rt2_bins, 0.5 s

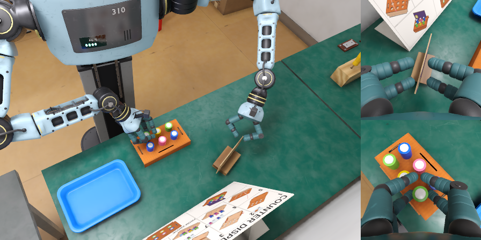R 271 69 71, 32 53 -79, 86 -51 0, 3, tips 19 -12 128, 19 7 126, -19 18 130, -19 -18 130. L 421 340 128, 53 -53 -67, -71 -70 0, 18, tips 18 17 109, 19 -17 109, -19 -17 109, -19 17 109. Base. Camera 749 -89 974, -47 27 -84, 37 92 9

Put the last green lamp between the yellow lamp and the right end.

0 127 126 121 135 124 128 249 128 128 128 128 128 128 128 128 128 128 128 128 128 128 128 128 128 128 214 128 128 128 128 128 128 128 128 128 128 128 128 128 128 128
